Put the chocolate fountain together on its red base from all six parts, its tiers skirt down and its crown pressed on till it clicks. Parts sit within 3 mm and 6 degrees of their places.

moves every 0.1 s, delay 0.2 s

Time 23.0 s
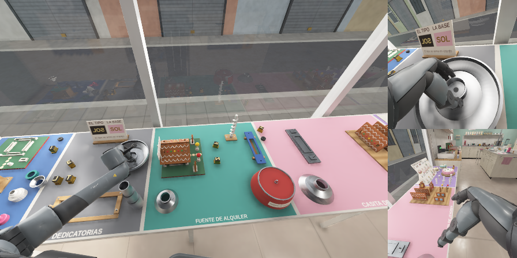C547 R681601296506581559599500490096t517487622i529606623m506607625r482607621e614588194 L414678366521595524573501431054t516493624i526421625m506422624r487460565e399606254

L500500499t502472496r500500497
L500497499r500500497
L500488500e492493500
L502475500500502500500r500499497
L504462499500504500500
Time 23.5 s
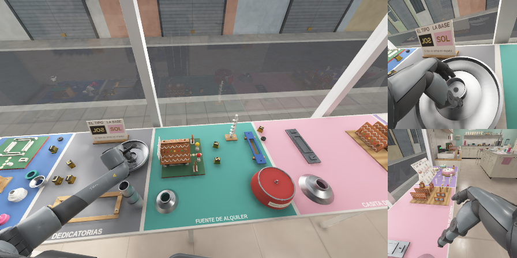C547 R681601296506581559599500490096t517487622i529606623m506607625r482607621e615588193 L414677365522595523573500432054t516492624i526422625m506423624r487460560e399606253

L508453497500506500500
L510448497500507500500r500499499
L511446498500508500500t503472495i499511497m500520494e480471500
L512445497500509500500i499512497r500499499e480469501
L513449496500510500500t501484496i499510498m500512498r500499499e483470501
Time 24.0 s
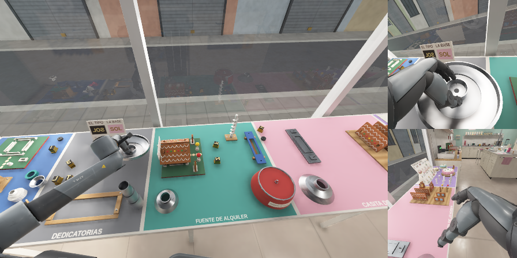C547 R681600296506581559599500490096t517487622i529606623m506607625r482607621e615588193 L417655365524595521566500425035t517481623i525432624m506426624r487458557e391597252

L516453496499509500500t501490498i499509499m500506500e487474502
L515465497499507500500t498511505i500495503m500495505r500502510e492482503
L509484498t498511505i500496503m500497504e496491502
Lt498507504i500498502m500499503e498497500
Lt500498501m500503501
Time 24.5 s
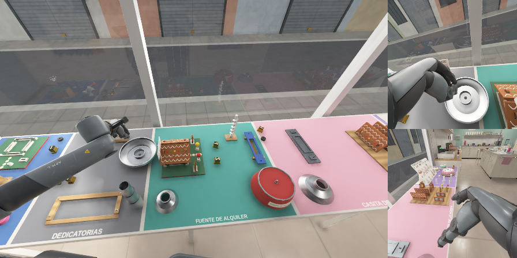C547 R681601296506581559599500490096t517487622i529606623m506607625r482607621e614588194 L425632363526595517554500416008t518464621i525440623m506441623r487459562e383583253

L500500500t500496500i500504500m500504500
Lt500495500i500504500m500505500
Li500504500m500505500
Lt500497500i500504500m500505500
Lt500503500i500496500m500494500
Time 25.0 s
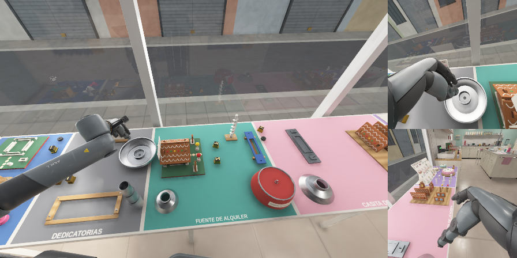C547 R681600296506581559599500490096t517487622i529606623m506607625r482607621e615588193 L425631363527595517554500416003t517464623i524443624m506445625r487460566e383582253

L499503500t500510500i501490500m500487500
L498506501500499500500t500515500i501484500m500482500
L498510501t500517500i502483500m500482500
L498514502500498500500t500518500i502482500m500482500
L497517502500497500500t500518500i502483500m500482500
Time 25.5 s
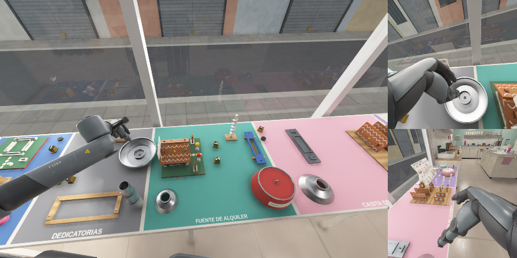C547 R681600296506581559599500490096t517487622i529606623m506607625r482607621e615588193 L425633363526595517555500417025t517474623i525432624m506432625r487460566e383583253

L496518502500497500500t500518500i502483500m500482500
L496518502500498500500t500516500i501485500m500485500
L496518502501497500500i501491500
L497518502501497500500
L497518502500497500500
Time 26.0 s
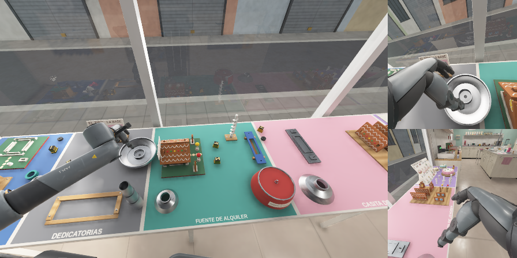C547 R681600296506581559599500490096t517487622i529606623m506607625r482607621e615588193 L423642365526595519559500419079t517501624i528405625m506405625r487460566e385588253

L496518502500497500500
L496518502500497500500
L496519502500498500500e505506501
L497518502500498500500e505506502
L496518502500497500500
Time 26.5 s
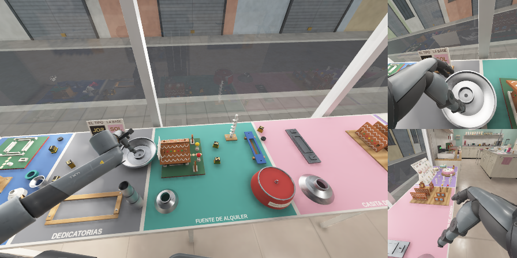C547 R681600296506581559599500490096t517487622i529606623m506607625r482607621e615588193 L421652366525595520563500422084t517504624i528403625m506403625r487460566e389594253

L496518502500497499500
L497517502501497500500
L497515502501498500500
L498511502500498500500
L498507501
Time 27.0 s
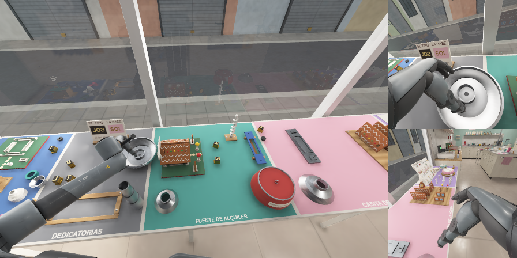C547 R681601296506581559599500490096t517487622i529606623m506607625r482607621e615588193 L419662367524595522567500425084t517504624i528403625m506403625r487460566e392598254

L499504500
hold
hold
hold
hold
L501503501
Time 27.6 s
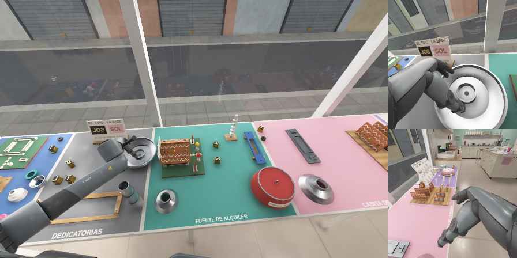C547 R681601296506581559599500490096t517487622i529606623m506607625r482607621e615588193 L418665367524595522568500426084t517504624i528403625m506403625r487460566e394600254

L502507502
L505512503
L506517504
L507519505
L506518506
L506516505e508505507
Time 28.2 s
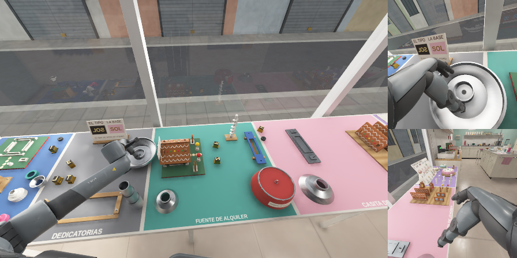C547 R681601296506581559599500490096t517487622i529606623m506607625r482607621e615588193 L420670368524595522568500426084t517504624i528403625m506403625r487460566e397603256

L505513504
L503509503
L501506501
L501504500
hold
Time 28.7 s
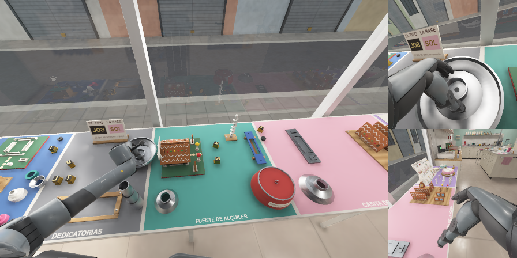C547 R681601296506581559599500490096t517487622i529606623m506607625r482607621e615588193 L423678371524595522568500426084t517504624i528403625m506403625r487460566e402606259

L500503500
hold
Lt500497500i500503500m500503500
Lt500495500i500505500m500506500
Lt500495500i500505500
Lt500495500i499505500m500506501
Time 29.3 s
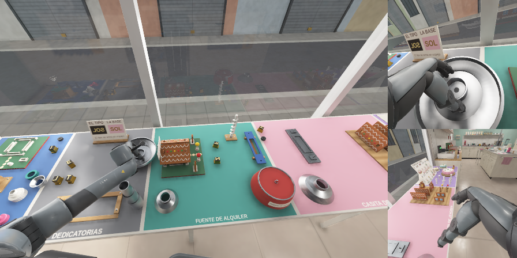C547 R681601296506581559599500490096t517487622i529606623m506607625r482607621e614588194 L423678371523595522568501426083t517503624i528404625m506403624r487460566e402607260

Lt500495500i499505500m500506501
Lt500495500i499505500
Lt499500500i500505500m500505500
Lt500501500i500505500m500505500
Li500505500m500505500
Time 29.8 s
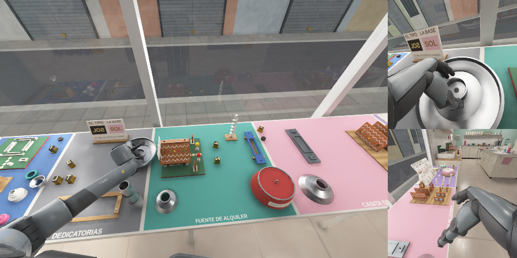C547 R681601296506581559599500490096t517487622i529606623m506607625r482607621e614588194 L423678371523595523568501426069t517496624i527413625m506408624r487460566e402607260

Li500505500m500505500
Li500505500m500505501
Li500505500m500505501
Li500505500m500505501
Li500500501m500505500
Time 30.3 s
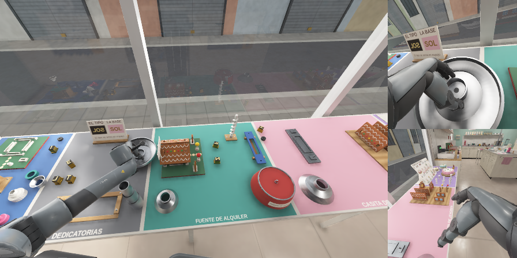C547 R681601296506581559599500490096t517487622i529606623m506607625r482607621e614588194 L423678371523595523568501426064t517497624i526422625m506411624r487460566e402607260

Li500499500m500505500
Lm500505500
Lm500505500
Lm500505500
Lm500505500
Lm500505500
hold
Lm500505500
hold
Lm500504501
Lm500504501
Lm500504501
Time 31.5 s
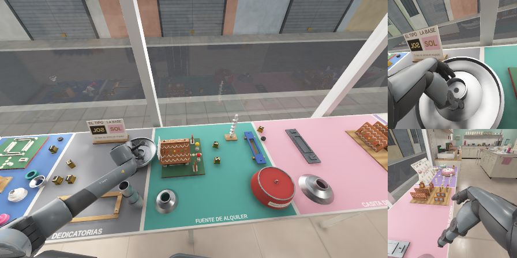C547 R681601296506581559599500490096t517487622i529606623m506607625r482607621e614588194 L423678371523595522568501426059t517497624i526421625m506421625r487460566e402607260

Lm500505500
Lm500505500
Lm500505500
Lt500492500i500504499m500503499
Lt501478500i499510499m500509498r500500498
Lt502466496i499515497m500515495r500500497
Lt502464495i499516497m500516495
Li499518497m500518495r500500497
Lt503465494r500500497
L500501499
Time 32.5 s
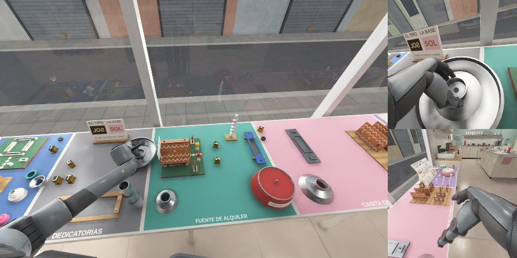C547 R681601296506581559599500490096t517487622i529606623m506607625r482607621e614588194 L423678371523595522568501426053t516493624i526423624m506424624r487460564e402607260

L500498499r500500497
L500491500
L500484500
L500476500r500499498
L500473499
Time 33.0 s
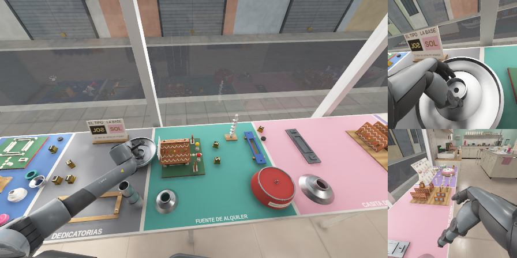C547 R682600296506581558599500490096t517487622i529606623m506607625r482607621e615588193 L423676371524595522568500426053t516493624i526423625m506425625r487459559e402606259

L500472500
L500474500r500499499
L500481500e492491501
L500488500
L500493500
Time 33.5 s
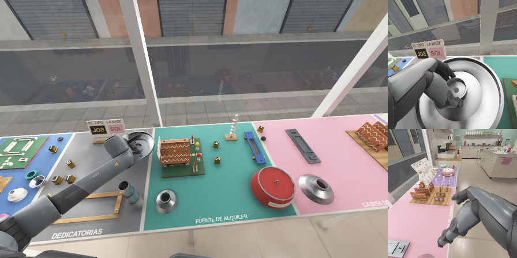C547 R681600296506581559599500490096t517487622i529606623m506607625r482607621e615588193 L423663371524595522568500426053t516493624i526423625m506425625r487458557e397602258

hold
hold
hold
L501492499500501500500
L503483499500503500500
L506468498500505500500
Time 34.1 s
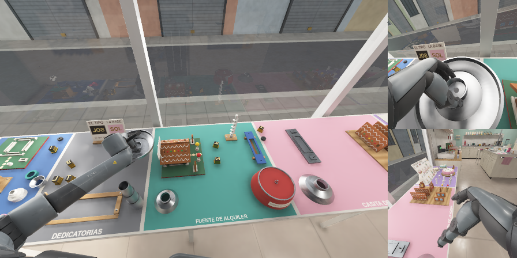C547 R681600296506581559599500490096t517487622i529606623m506607625r482607621e615588193 L423661371524595522568500426053t516493624i526423625m506425625r486458557e396601258

L509457497500506500500
L511450497500508500500e484477502
L511447497500509500500e484473504
L511446497500508500500e485473504
L512448496500508500500
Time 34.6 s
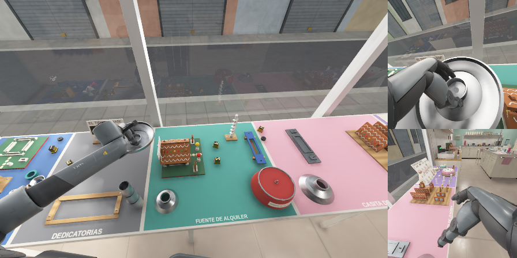C547 R681601296506581559599500490096t517487622i529606623m506607625r482607621e615588193 L428638370526595519558500418053t516493624i526423625m506425625r486458557e388591259

L515453495500509500500
L519457495500509499500
L524465494500508499500
L528472492499508500500
L533480490499509500500
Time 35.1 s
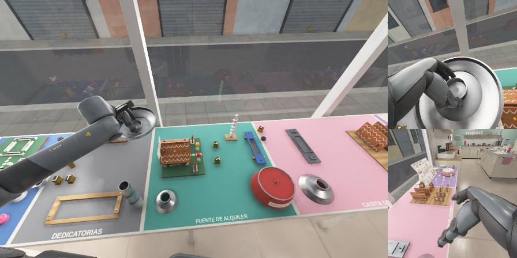C547 R681600296506581559599500490096t517487622i529606623m506607625r482607621e615588193 L436616368529594515546500411053t516493624i526423625m506425625r486458557e384582261

L537487489500509500500e505499513
L542495488500508500500e508505514
L547500487500508500500t505465494r500499499e512510517
L549504486500508499500e515514517
L550506485500509499500e517515517
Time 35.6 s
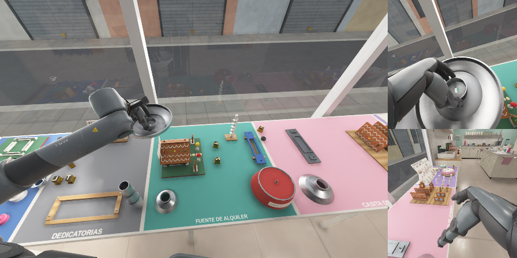C547 R682600296506581559599500490096t517487622i529606623m506607625r482607621e615588193 L456609362530595510531500405053t516493624i526423625m506425625r486458557e387581267

L551508485500509499500e520516518
L551508485500508500500e523516520
L551508485500508500500e525515520
L551508485500509499500e526514518
L550509485500509499500e527513517
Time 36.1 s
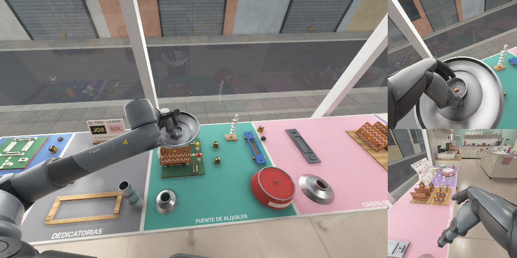C547 R681600296506581558599500490096t517487622i529606623m506607625r482607621e615588193 L484613354532595505516500401053t518493624i526423625m506425625r486457556e397589277

L549510485500508500500e529513517
L549511486500508500500e530512516
L549513486500508499500t502465494e531511514
L549515486500509499500e531510512
L548516486500509499500e532509510
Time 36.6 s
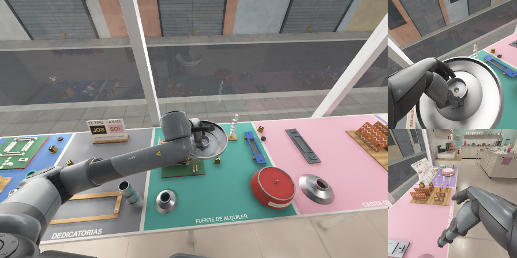C547 R681600296506581559599500490096t517487622i529606623m506607625r482607621e615588193 L511620347532595500501500400053t518493624i526423625m506425625r486457556e412596287

L548516486500508499500e533508509
L548517486500508499500e534507508
L547518486500508500500e535506506
L548518486500508500500e535504505
L548518486500509499500e536503504
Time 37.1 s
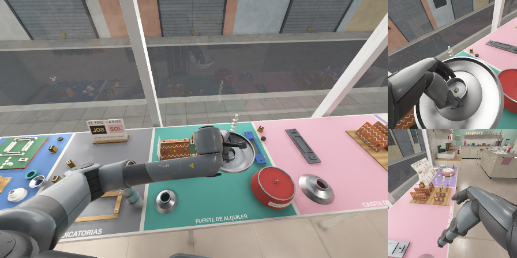C547 R681600296506581558599500490096t517487622i529606623m506607625r482607621e615588193 L537629340532595495485500401053t517493624i526423625m506425625r486457556e430601293

L547518486500509499500e536502502
L547518486500508499500e538501501
L548518486500508499500e540499500
L548518487500508500500e541497498
L547517487500508500500e542495495
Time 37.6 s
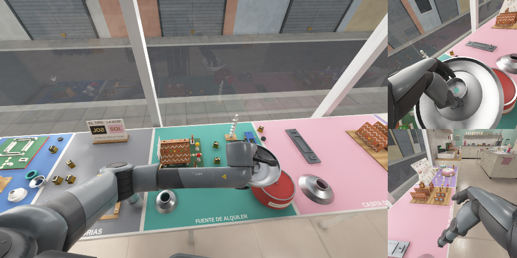C547 R681601296506581558599500490096t517487622i529606623m506607625r482607621e615588193 L564640332531595490469500405053t517493624i526423625m506425625r486457556e450602295

L545517487500508499500e540493494
L542516488500507499500e537485500
L530512491500505499500e529482505
L518506495500503499500e518484505
L507502499e508491503
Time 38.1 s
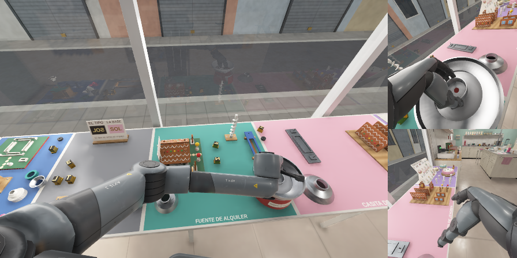C547 R681601296506581559599500490096t517487622i529606623m506607625r482607621e614588193 L588650326529595486456500410053t517493624i526423625m506425625r486457556e472598294

L501500500
L499499500
hold
hold
L499499501
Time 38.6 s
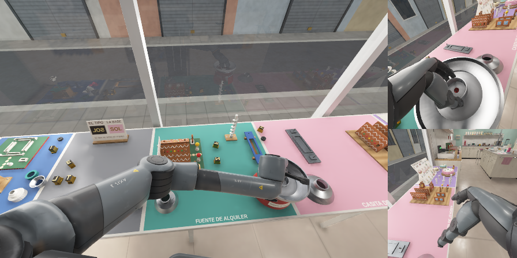C547 R681601296506581559599500490096t517487622i529606623m506607625r482607621e615588193 L592651325529594485454500411053t517493624i526423625m506425625r486457556e477594295

L499500501e500495504
L499502503e501492506
L498503504501500500500e501493505
L498504503e501495504
L499506502e502496503
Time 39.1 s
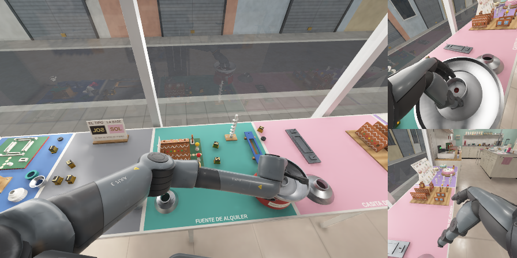C547 R681601296506581559599500490096t517487622i529606623m506607625r482607621e614588193 L591652326529595485454500411053t517493624i526423625m506425625r486457556e477593296

L499508501e503497501
L500508500e503497500
L499509500e503497501
L499508499e503497502
L499505500e503497501
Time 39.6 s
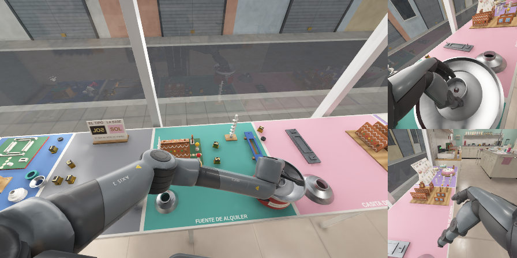C547 R681601296506581559599500490096t517487622i529606623m506607625r482607621e614588193 L591657327529595486454501411053t517493624i526423625m506425625r486457556e478591297

L499504500e503496502
hold
hold
hold
L499503500t502473497i499514497m500513496
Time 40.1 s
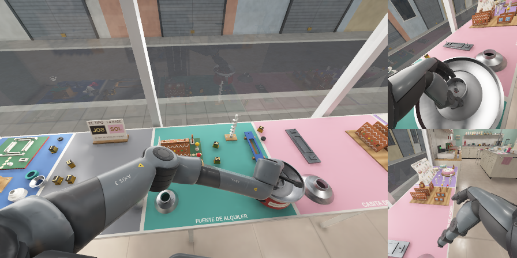C547 R681601296506581559599500490096t517487622i529606623m506607625r482607621e614588194 L591659327530595486454501411053t517493624i526423625m506425625r486457556e479589298

Lt501491500i500505499m500505499
Lt500501500i500499500m500499500
Lt500501500i500499500m500499500
Lt500501500i500498500m500498500
Lt500502500i500498500m500497501
Lt500504500i501493500m500492501r500501502
L499502500t500508500i501487500m500481501r500502505
Lt500508500i501487500m500476500r500503506
Lt500503500m500477499r500502507
Lt500498500m500485498r500501505
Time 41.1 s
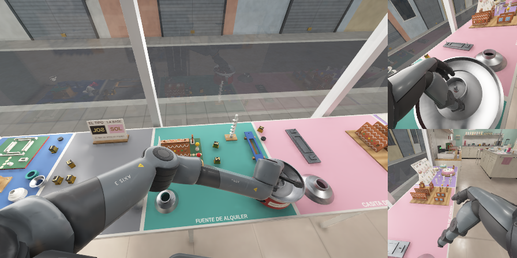C547 R682600296506581559599500490096t517487622i529606623m506607625r482607621e615588194 L591659327530595486454502411074t517502624i527410625m506413624r487458559e479589298

L500499500m500492499r500500504
L499495500m500497500e500491506
L499487501m500500501e499483511
L498481501m500507501
L496477502m500509501
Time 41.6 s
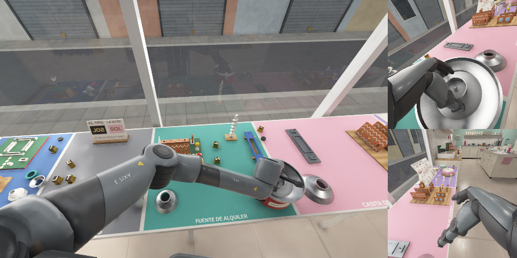C547 R681600296506581559599500490096t517487622i529606623m506607625r482607621e614588193 L591657327529595486454501411085t517502624i528405625m506395623r487460566e479587299

L492474504
L488475506m500504500
L487477507m500502500
L489483506e488487510
L492489504e492490507
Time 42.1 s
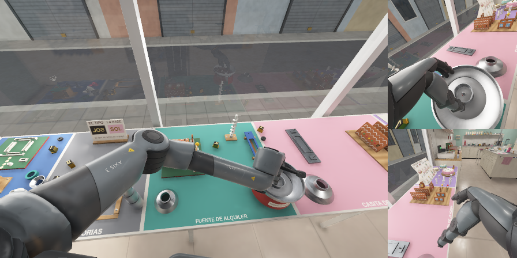C547 R681601296506581559599500490096t517487622i529606623m506607625r482607621e614588193 L587645329529595486454501411080t517502624i528405625m506404624r487460567e474581305

L496495502
hold
hold
hold
hold
Rr501492501
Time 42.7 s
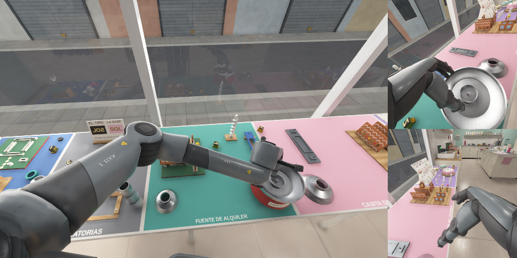C547 R681601296506581559599500490096t517487622i529606623m506607625r482607621e614588193 L584641330529595486454501411080t517502624i528405625m506405624r487460567e470577308

Rr503463497
Rr505438472
Rr504447451
Rr501474456
Rr500494476
Rr500498492
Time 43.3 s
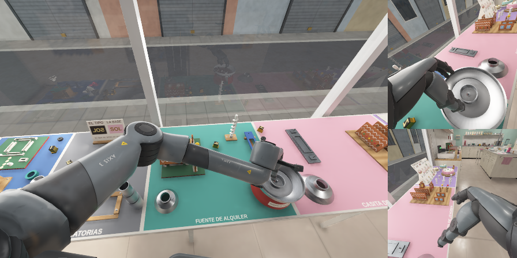C547 R681601296506581559599500490096t517487622i529606623m506607625r487541584e614588193 L584641330529595486454501411080t517502624i528405625m506405624r487460567e470577308

Rr500500495
R497501502500499500500t500505502i499495501m500494500r500501496 L496499501500499500500
R492502507500498500500t500511502i499489501m500489500 L489497504500498500500
R484503516499495499500t500511502i499489501m500488500 L477494507500495499500
R474505526498492498500t500510500i499488500m500488500 L463491511500492498500
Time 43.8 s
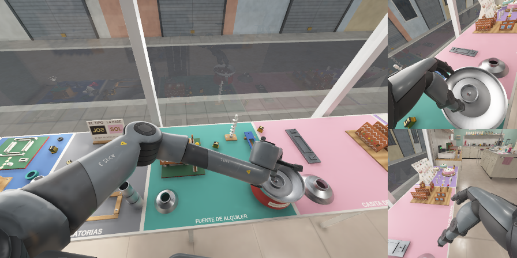C547 R680601297505581559600500491092t517492623i528600625m506601625r487540567e614588194 L582640331530595487456501410080t517502624i528405625m506405624r487460567e468577309

R466507532498489497500t500510500i499489500m500488500 L453489513500490498500e456499508
R462508535498488497500t500509500i499489500m500488500 L448488514501488498500e453496506
R462508537498488498500t500511500i499489500m500488500 L447488513501488498500e453496502
R463508537498488498500t500510500i499490500m500490500 L448488513500488498500e453496498
R462509536498488498500t500509500i500495500m500495500 L448488513500488498500e454496495
